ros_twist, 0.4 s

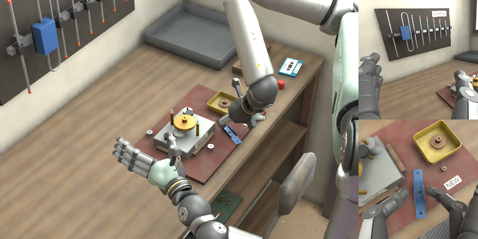R 390 -233 60, 37 -42 -83, -78 -62 -3, 28, tips 0 -26 144, 23 102 130, 0 20 146, -23 101 130. L 577 72 224, 66 -74 15, -70 -67 -24, 126, tips 0 76 145, 23 -74 147, 0 -74 147, -23 -74 147. Base. Camera 278 1133 1249, 15 -74 -65, -98 -19 -1

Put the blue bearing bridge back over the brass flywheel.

right_twist: {linear: {x: -0.001, y: -0.003, z: -0.042}, angular: {x: 0.02, y: 0.01, z: 0.02}}
right_gripper: {position: 0.030}
right_thumb: {thumb_x: 0.000, thumb_y: 0.000, thumb_z: 0.000}
right_index: {index_x: 0.000, index_y: 0.000, index_z: 0.000}
right_middle: {middle_x: 0.000, middle_y: 0.015, middle_z: 0.003}
right_ring: {ring_x: 0.000, ring_y: 0.004, ring_z: -0.001}
left_twist: {linear: {x: 0.000, y: 0.000, z: 0.000}, angular: {x: 0.00, y: 0.00, z: 0.00}}
left_gripper: {position: 0.126}
left_thumb: {thumb_x: 0.000, thumb_y: 0.000, thumb_z: 0.000}
left_index: {index_x: 0.000, index_y: 0.000, index_z: 0.000}
left_middle: {middle_x: 0.000, middle_y: 0.000, middle_z: 0.000}
left_ring: {ring_x: 0.000, ring_y: 0.000, ring_z: 0.000}
cmd_vel: {linear: {x: 0.000, y: 0.000}, angular: {z: 0.000}}
